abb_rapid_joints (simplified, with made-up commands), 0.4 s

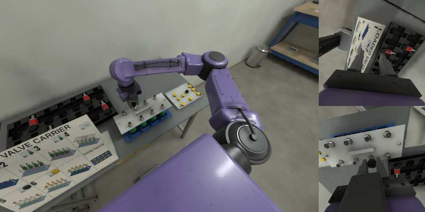R joints 93 40 90 108 -50 -111 -77, 462 -107 194, 0 0 -100, -3 100 0, 27. L joints 125 75 75 98 -26 -138 -3, 461 420 331, 0 0 -100, 98 20 0, 45. Torso joints 823. Base. Head -33 56. Camera 110 -38 666, 47 -30 -83, -54 -84 0
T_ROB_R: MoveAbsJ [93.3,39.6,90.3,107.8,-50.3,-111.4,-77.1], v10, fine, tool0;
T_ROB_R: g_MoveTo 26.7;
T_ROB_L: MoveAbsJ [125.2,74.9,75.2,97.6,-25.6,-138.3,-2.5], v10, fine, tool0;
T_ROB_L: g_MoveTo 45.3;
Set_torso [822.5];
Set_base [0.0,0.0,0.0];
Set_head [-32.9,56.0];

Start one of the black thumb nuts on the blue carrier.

T_ROB_R: MoveAbsJ [86.4,22.0,95.0,101.1,-54.4,-115.8,-106.9], v300, fine, tool0;
T_ROB_R: g_MoveTo 0.5;
T_ROB_L: MoveAbsJ [124.6,75.2,75.3,98.1,-26.5,-137.4,-3.0], v10, fine, tool0;
Set_torso [826.8];
